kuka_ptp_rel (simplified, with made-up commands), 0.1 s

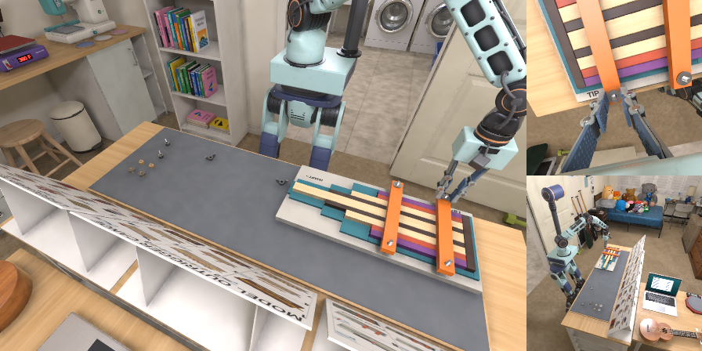R joints -53 56 12 75 -13 50 67, 333 521 90, 0 0 -100, 1 -100 0, 23. Torso joints 426. Base. Camera 949 273 610, -64 -31 -71, -42 91 -1

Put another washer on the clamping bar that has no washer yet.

PTP_REL {A1 -0.05, A2 0.00, A3 -0.01, A4 0.08, A5 0.00, A6 -0.07, A7 0.06}
GRIP(0.0)
